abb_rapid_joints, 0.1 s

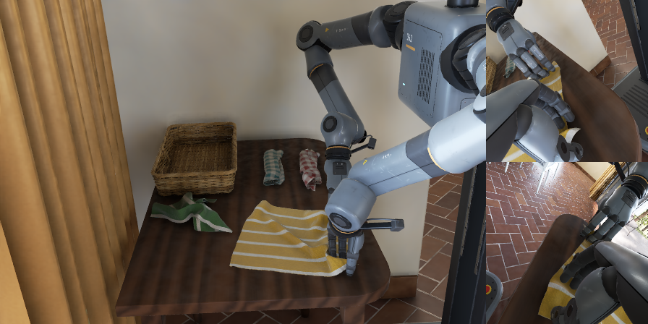R joints 63 60 -118 134 4 -28 49, 277 -13 25, 1 0 -100, 15 99 0, 35, tips 17 21 124, 26 73 125, 6 74 124, -15 72 121. L joints 55 89 -98 136 97 -27 -60, 309 189 22, 0 0 -100, 13 99 0, 31, tips 17 -23 124, 26 -71 125, 6 -71 125, -15 -71 121. Torso joints 657. Base. Camera 538 1063 648, -1 -92 -40, -100 3 -4
T_ROB_R: MoveAbsJ [62.8,59.5,-117.8,134.0,4.2,-27.7,49.2], vmax, fine, tool0;
T_ROB_R: g_MoveTo 35.3;
T_ROB_R: Set_thumb [17.0,21.3,123.6];
T_ROB_R: Set_index [25.9,72.6,125.0];
T_ROB_R: Set_middle [5.6,73.6,124.4];
T_ROB_R: Set_ring [-14.8,71.9,121.1];
T_ROB_L: MoveAbsJ [54.8,88.5,-97.6,135.7,97.0,-27.2,-59.7], vmax, fine, tool0;
T_ROB_L: g_MoveTo 31.5;
T_ROB_L: Set_thumb [16.9,-22.7,123.9];
T_ROB_L: Set_index [25.7,-70.7,124.8];
T_ROB_L: Set_middle [5.6,-70.8,124.7];
T_ROB_L: Set_ring [-14.7,-71.0,120.6];
Set_torso [656.7];
Set_base [0.0,0.0,0.0];

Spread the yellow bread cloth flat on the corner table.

T_ROB_R: MoveAbsJ [64.4,60.2,-118.3,135.4,4.7,-28.1,49.8], vmax, fine, tool0;
T_ROB_R: g_MoveTo 30.6;
T_ROB_R: Set_thumb [17.0,25.7,123.1];
T_ROB_R: Set_index [25.9,68.6,124.5];
T_ROB_R: Set_middle [5.6,71.6,124.4];
T_ROB_R: Set_ring [-14.9,70.6,121.2];
T_ROB_L: MoveAbsJ [55.4,89.9,-96.9,137.1,97.9,-28.1,-59.6], vmax, fine, tool0;
T_ROB_L: g_MoveTo 31.8;
T_ROB_L: Set_thumb [16.8,-22.9,123.9];
T_ROB_L: Set_index [25.6,-70.6,124.9];
T_ROB_L: Set_middle [5.6,-70.9,124.8];
T_ROB_L: Set_ring [-15.2,-71.0,120.6];
Set_torso [657.7];
Set_base [-0.1,0.0,0.0];
